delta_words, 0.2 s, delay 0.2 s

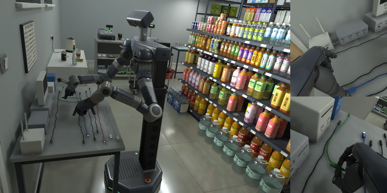R -585 716 1578, -28 95 -11, -28 2 96, 0, tips 18 38 106, 19 58 107, 6 45 62, -10 43 56, -22 42 50. L -306 595 1120, -11 94 33, 95 0 31, 72, tips 15 12 123, 15 -106 124, 6 -44 74, -10 -40 66, -21 -39 60. Base. Camera 752, 4 37 93, 99 -10 0

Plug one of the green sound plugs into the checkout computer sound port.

R left 31 down 6 near 11 ccw 1t502517489i503483489m500500500r500500500l500500500 L right 0 tipaway 0 close 1t500500500i500500500m500500500r500500500l500500500 B500500500
